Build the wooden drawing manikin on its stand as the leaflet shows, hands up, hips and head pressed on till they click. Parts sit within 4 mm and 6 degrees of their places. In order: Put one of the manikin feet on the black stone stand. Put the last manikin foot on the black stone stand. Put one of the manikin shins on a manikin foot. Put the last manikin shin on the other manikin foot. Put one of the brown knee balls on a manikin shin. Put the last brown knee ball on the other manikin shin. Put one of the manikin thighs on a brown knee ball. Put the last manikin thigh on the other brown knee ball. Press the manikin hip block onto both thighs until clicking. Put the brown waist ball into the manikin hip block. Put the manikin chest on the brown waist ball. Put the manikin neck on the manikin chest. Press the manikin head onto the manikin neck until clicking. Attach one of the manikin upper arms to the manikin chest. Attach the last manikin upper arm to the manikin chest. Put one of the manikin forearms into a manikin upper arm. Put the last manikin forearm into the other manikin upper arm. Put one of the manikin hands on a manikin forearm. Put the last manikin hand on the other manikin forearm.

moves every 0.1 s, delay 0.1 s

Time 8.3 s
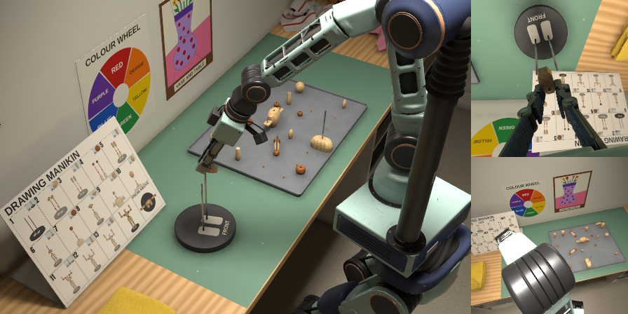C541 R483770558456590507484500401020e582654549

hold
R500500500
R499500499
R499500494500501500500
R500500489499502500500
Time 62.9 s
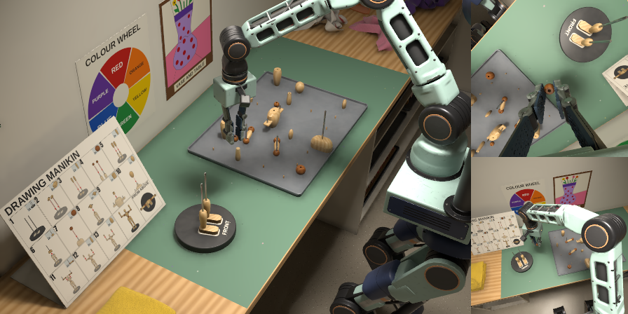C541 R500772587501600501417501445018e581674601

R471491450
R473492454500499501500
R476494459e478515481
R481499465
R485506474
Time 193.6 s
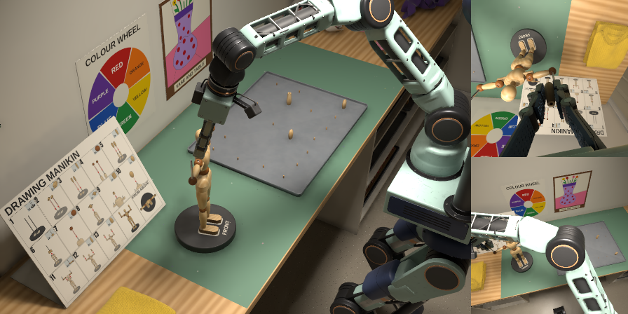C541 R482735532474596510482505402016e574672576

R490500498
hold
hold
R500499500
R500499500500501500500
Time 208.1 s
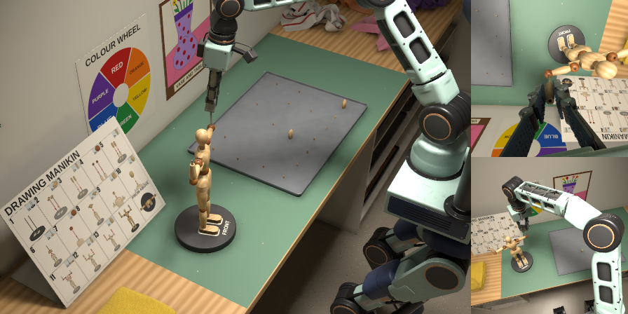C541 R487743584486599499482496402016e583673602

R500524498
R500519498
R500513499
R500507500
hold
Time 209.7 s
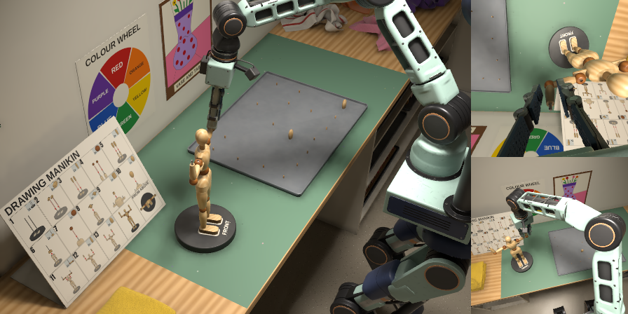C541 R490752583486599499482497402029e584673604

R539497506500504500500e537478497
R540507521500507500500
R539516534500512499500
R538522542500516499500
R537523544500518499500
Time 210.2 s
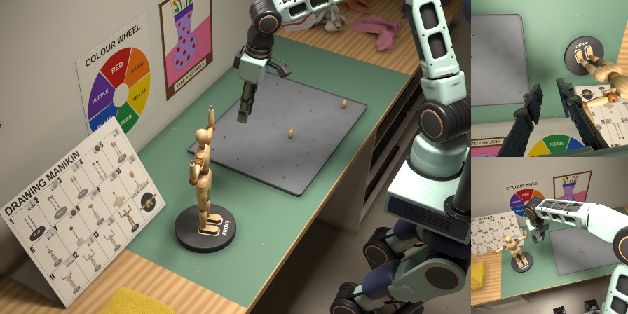C541 R510756594485599502468497405029e603663602

R537524545500520499500e522493499
R536524545500521499500e518495500
R536524546500523499500e514496498
R536523544501524499500e511498499
R537523544501525499500
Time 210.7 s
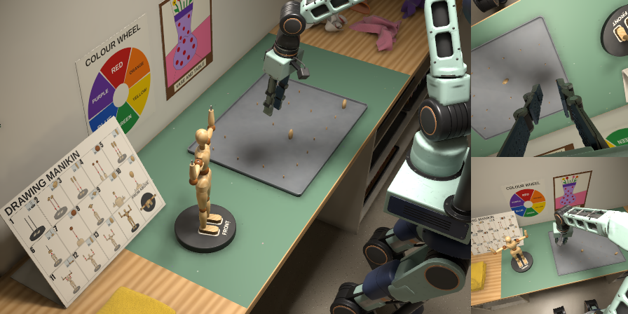C541 R530769619488599507433497426029e614659601

R536523544501525499500
R537524545501526499500
R536524544501526499500
R537524545501527499500
R536524545501526499500e502508520
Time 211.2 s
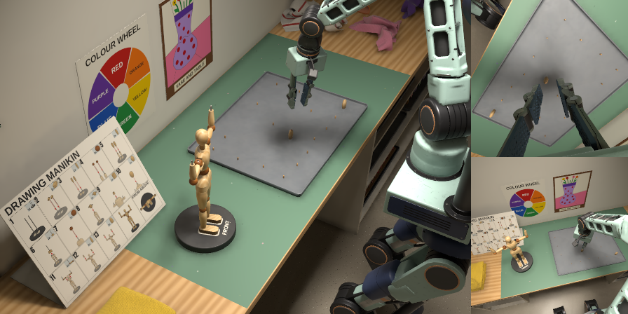C541 R550782644494599512406498466029e617660605

R536523544501525500500
R537524545501525500500
R537524544500524499500
R536524544500523499500
R536523544501522499500e503518526
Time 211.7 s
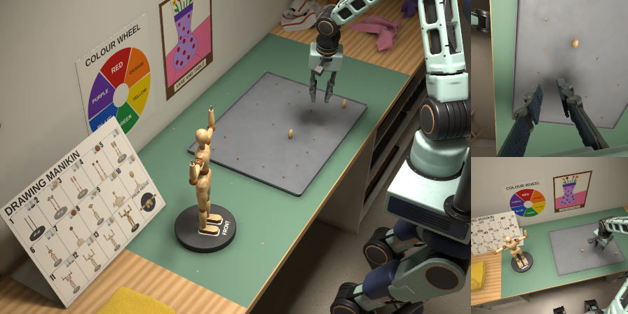C541 R569796669501599513401499513029e618666617

R535523544501520499500
R533522541501517500500
R530520537501514500500
R526516531501511499500
R521513526501508499500
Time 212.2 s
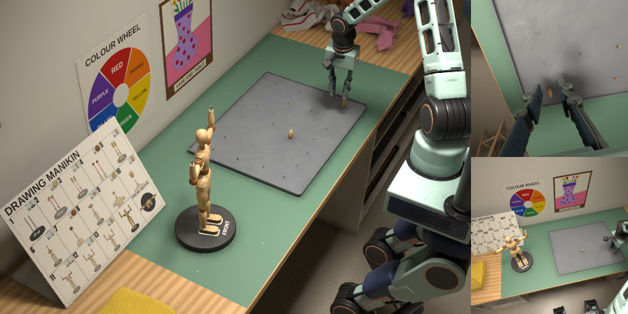C541 R587808692506599512411500545029e620676631

R515510520501506500500
R511507514501504500500
R506504507
hold
hold
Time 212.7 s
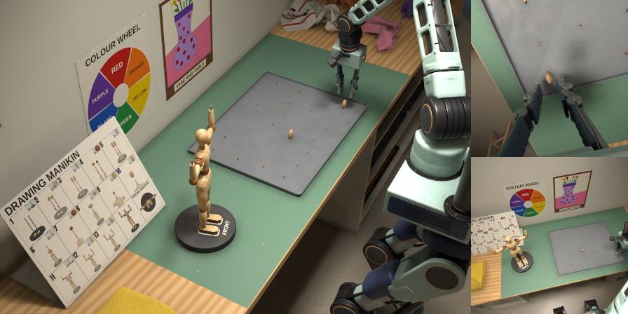C541 R594812700508599512415500553029e621682637

hold
R499509500500501500500e502506505
R499519500e499511509
R500523500500501500500
R500521500
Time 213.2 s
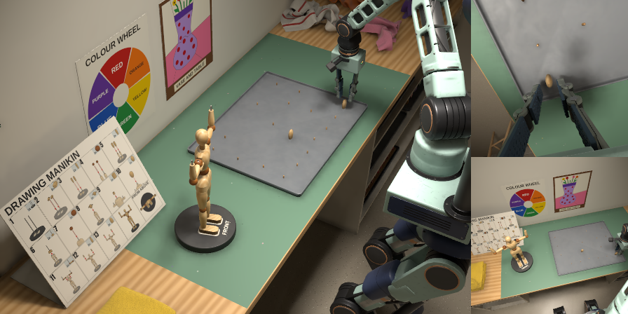C541 R593817700508599512415500553029e621685639

R500517500
R500513500
R500506500
hold
hold
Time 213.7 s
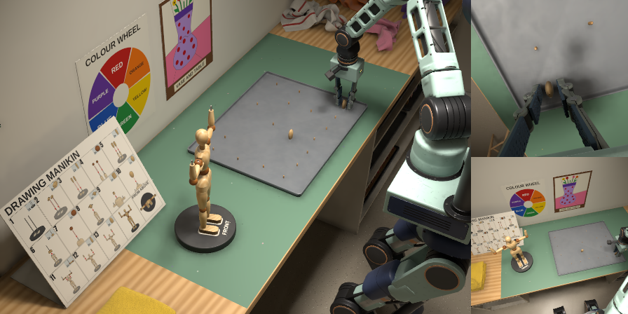C541 R593824700508599512416500554029e619689642

R500500500500500500471
hold
hold
hold
hold
hold
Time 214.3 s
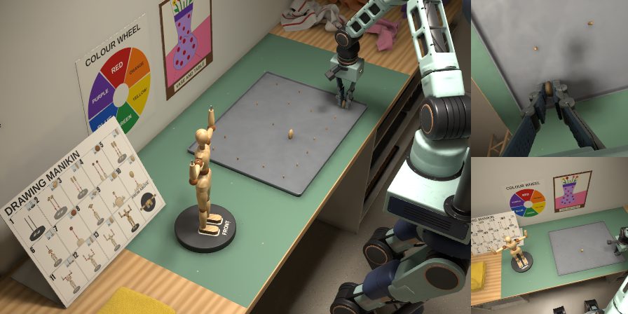C541 R593824700508599512416500554013e619689642

hold
hold
R500491500
R499480499
R494470493
R487465486499499500500
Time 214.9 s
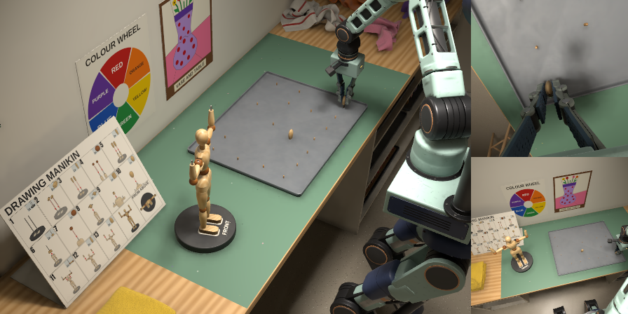C541 R593818699508599513416500554013e620686640

R475464475499497500500e497475477
R466467465499497500500e493475474
R462469460499497500500e489477472
R461469460499496500500e489479472
R461469460499496500500e490481473
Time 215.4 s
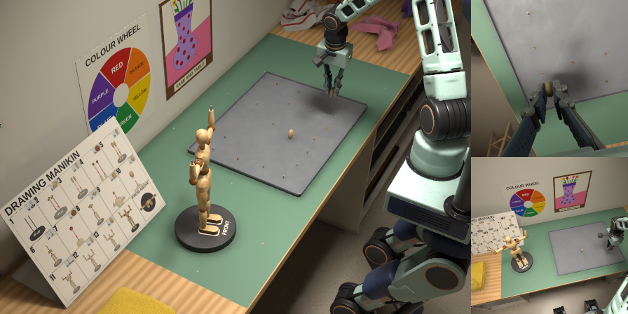C541 R577800682507599513413500549013e617673626

R461470459499496500500e491484474
R461471459499495500500
R461470460499495501500
R460469459498495501500
R461470460498495500500
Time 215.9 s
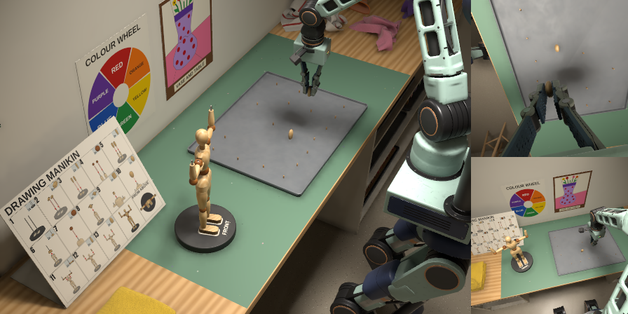C541 R556782659505599513409499541013e612664611

R461471461499495500500
R460470459499495501500e493496486
R461470460499495501500
R461470460499495500500
R461470459499495500500
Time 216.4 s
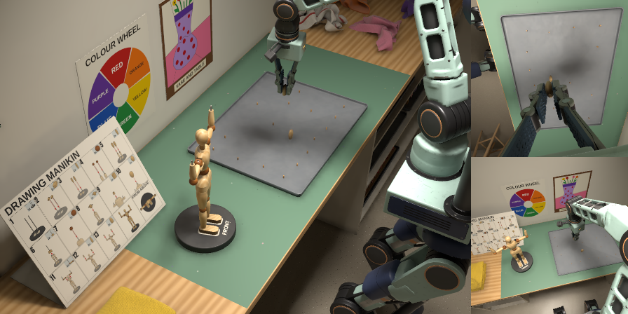C541 R535766637503599512405499532013e608660601

R460470459499495500500
R461470460499495500500
R461470460499495501500e481506498
R460470460499495501500
R461471461499496500500
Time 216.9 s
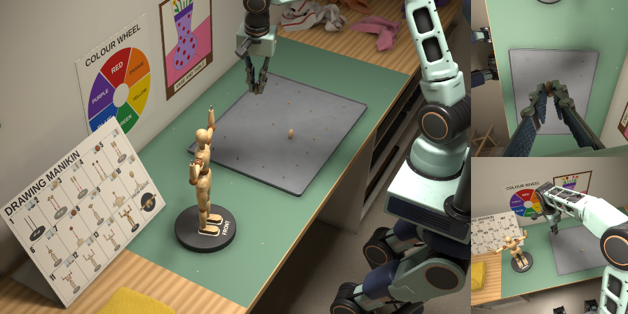C541 R514749613502599511403499523013e599662597

R462471461499496500500
R463472461500496501500
R465474464500497501500
R469479469500498501500
R474486474500498501500
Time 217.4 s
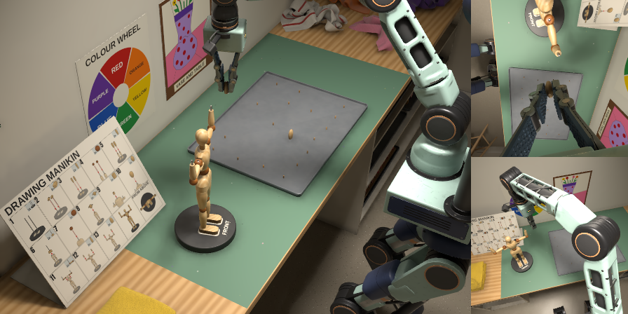C541 R494733592501599510401499517013e583669592

R479494479500498500500
R486504488
R493511496e495506503
R499508500
R500503500
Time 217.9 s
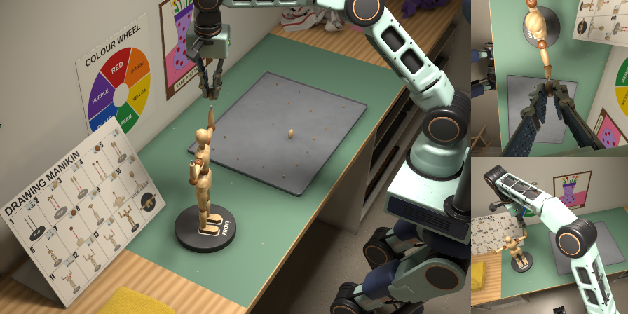C541 R487733584501599510401500515013e572676588

hold
hold
hold
R500502500
R500504500
R500505500
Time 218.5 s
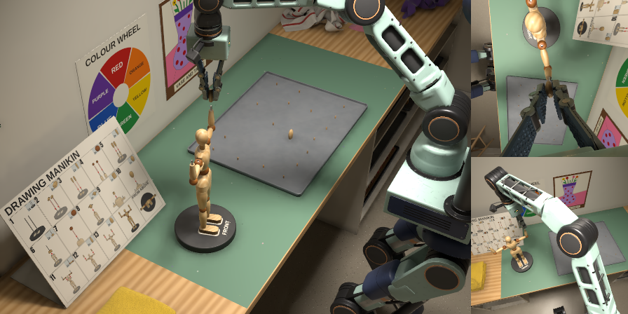C541 R487734584501599510401499515013e573676588

R500505500
R500505500
R500505500
R500505500
R500505500
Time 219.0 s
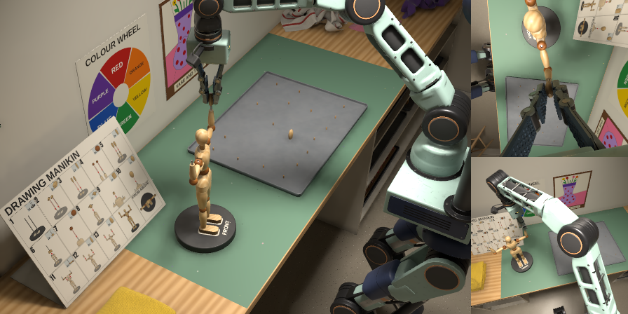C541 R487737584501599510401499515013e573676589

R500505500
R500505500
R499505500
R499505500
hold
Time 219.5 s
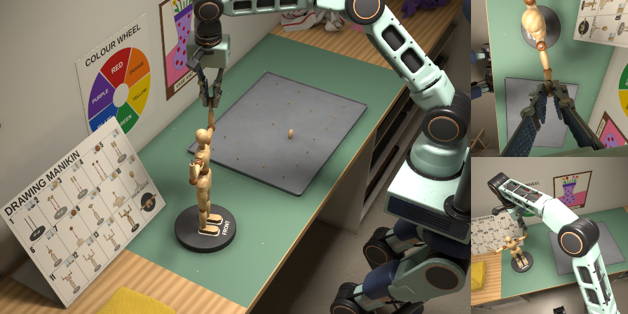C541 R486739584501599510401499515013e573676589

hold
hold
R500503499
R500505499
R500504500500500501500
hold
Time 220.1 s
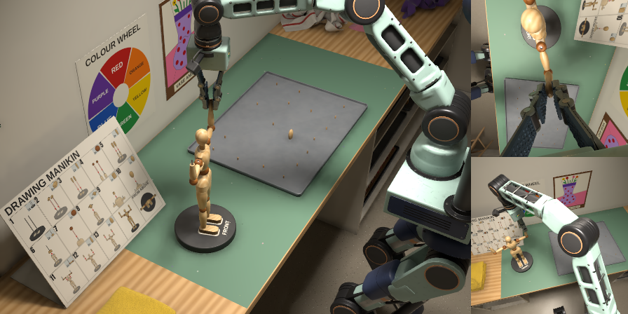C541 R486741584501599510401499515013e573676589

hold
hold
R500500500500500500513
hold
hold
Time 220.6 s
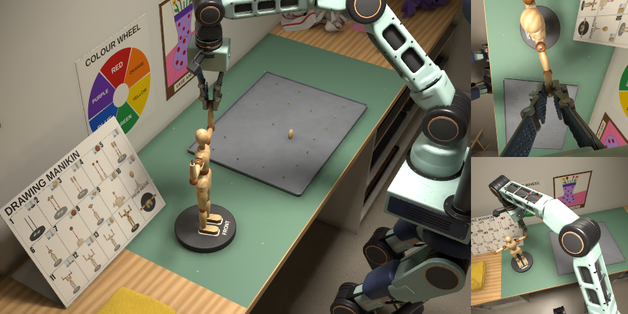C541 R486741584500599510401498515013e573675589

hold
hold
hold
R500489500
R500478500
R503474503
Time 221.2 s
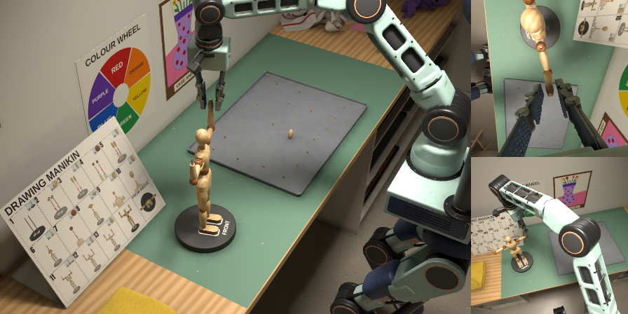C541 R486740584500599510401498515026e573675589

R506480507500499499500
R513494516500497499500
R519509523501495500500
R525522530501492500500
R528531533500489500511e531486519
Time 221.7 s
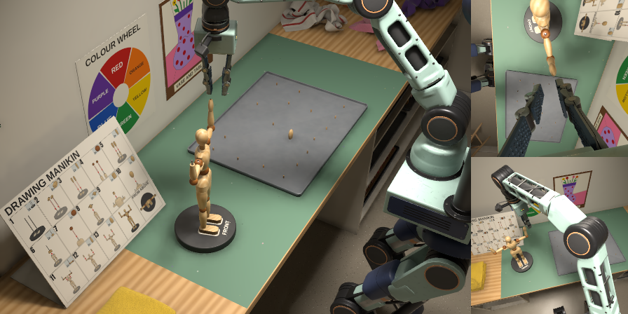C541 R492734590500599511401499510026e579671591

R530536536500486500500
R532536538501484500500
R533536538501482499500
R532537539501481499500
R532537539501481500500e523497516
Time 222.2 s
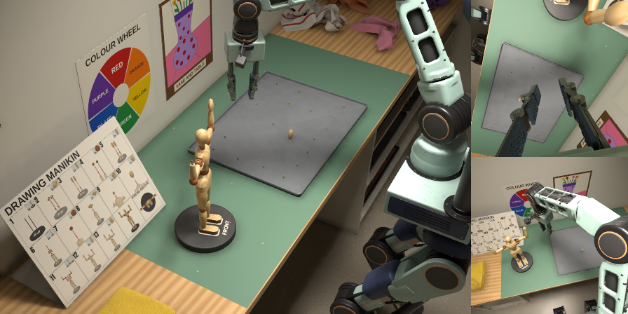C541 R508753611497599512402499482037e596664599

R532536538501480500500
R532537538501480500500
R532537538501480500500
R533537538501480500500
R532537538501481500500
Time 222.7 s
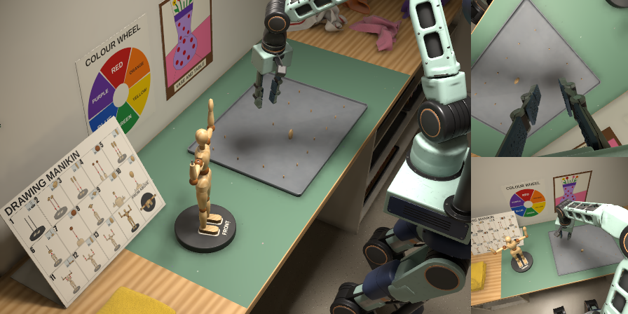C541 R525774632493599511415500447037e607664609

R531539536501482500500e515513530
R530541536501483500500
R526540531500485500500
R522539526501488500500
R516536518501491500500
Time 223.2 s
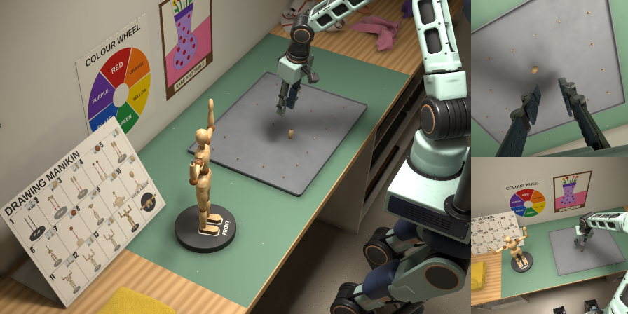C541 R541795652489599509438500422037e614672625

R510532511501493500500
R505526506501496500500
R502519502501497500500
R500510500
R500503500500500500500
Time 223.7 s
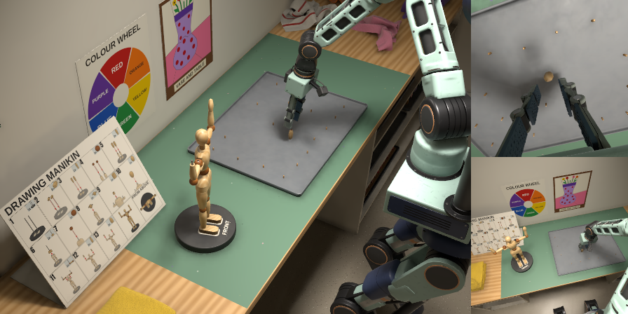C541 R546812658488599508448501415037e613680633

R500499500
hold
hold
R500500500
R500505500e501504504
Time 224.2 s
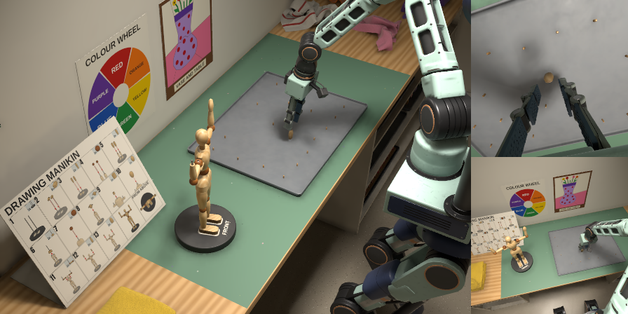C541 R546812658488599508448501415037e613680633

R500514500500499500500
R500520501
R500522500
R500519500
R500515500500500500500
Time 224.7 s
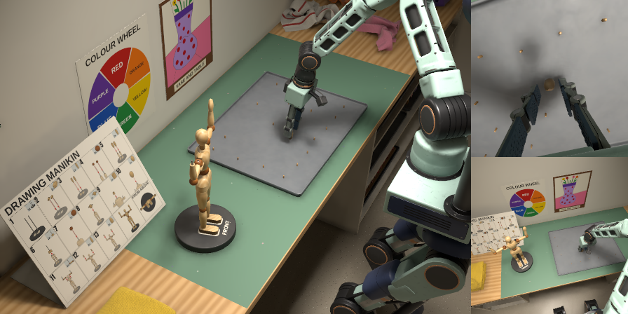C541 R546821658488599508448501414037e610685636

R500509500
hold
hold
R500499500500500500463
hold
hold
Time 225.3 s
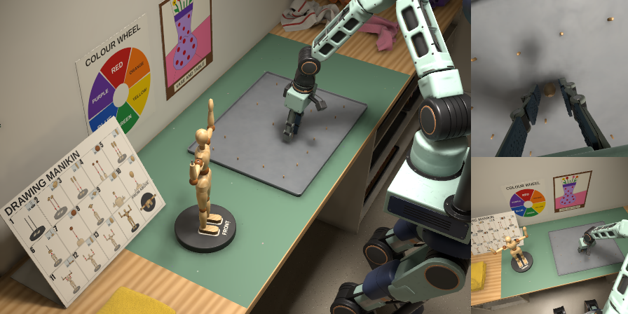C541 R546824658488599508449501414036e608687637

hold
hold
hold
hold
hold
R500491500
